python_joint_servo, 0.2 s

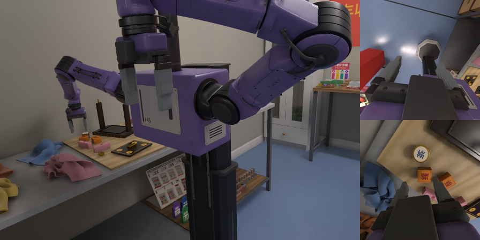R joints 130 52 -82 75 72 -71 29, 84 -775 90, 0 0 -100, -82 57 0, 66. L joints 159 59 62 115 4 -135 104, 350 240 409, 0 0 -100, 0 -100 0, 94. Torso joints 734. Base. Camera 654 640 510, -67 -69 -28, -70 71 -8
right.servo_j([2.270, 0.905, -1.431, 1.317, 1.248, -1.242, 0.507])
right.gripper.move(0.066)
left.servo_j([2.773, 1.028, 1.076, 2.004, 0.067, -2.356, 1.813])
left.gripper.move(0.094)
torso.move(0.734)
base.move(0.000, 0.000, 0.000)

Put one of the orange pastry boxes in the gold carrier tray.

right.servo_j([2.260, 0.923, -1.424, 1.350, 1.267, -1.208, 0.632])
left.servo_j([2.773, 1.027, 1.076, 2.004, 0.067, -2.356, 1.813])
